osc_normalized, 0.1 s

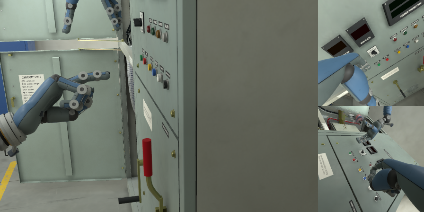R 643 -141 1198, 98 -8 -20, 21 50 84, 0, tips 56 123 151, 51 176 193, 9 64 104, -18 60 95. L 641 263 1388, 2 0 -100, -100 0 -2, 154, tips 27 17 196, 37 -167 198, 7 -168 200, -22 -169 194. Camera 637 -1091 1489, 17 94 -30, 98 -19 -3

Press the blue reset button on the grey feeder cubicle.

[0.000, 0.000, 0.000, 0.000, 0.000, 0.000, 1.00, 0.000, 0.000, 0.000, 0.000, 0.000, 0.000, 0.000, 0.000, 0.000, 0.000, 0.000, 0.000, -0.011, 0.001, 0.002, 0.000, 0.000, 0.000, -1.00, 0.000, 0.000, 0.000, 0.000, 0.000, 0.000, 0.000, 0.000, 0.000, 0.000, 0.000, 0.000]
